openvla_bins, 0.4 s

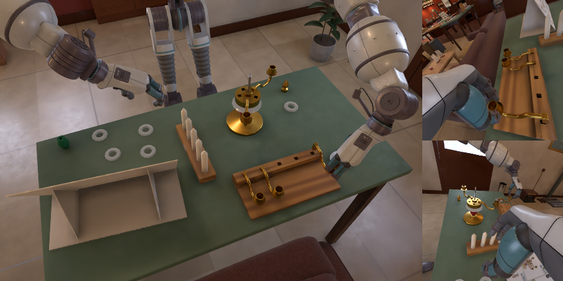R -209 -135 968, 7 33 94, 98 14 -13, 64, tips 22 16 153, 33 100 155, 9 100 154. L 392 78 983, -4 51 86, 63 -65 41, 18, tips 22 -38 153, 35 -77 155, 9 -75 154. Base. Camera 941, 0 -62 -79

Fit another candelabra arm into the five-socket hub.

128 128 128 128 128 128 136 128 128 128 128 128 128 128 128 128 128 128 128 128 128 128 6 128 128 128 128 128 128 128 128 128 128 128 128
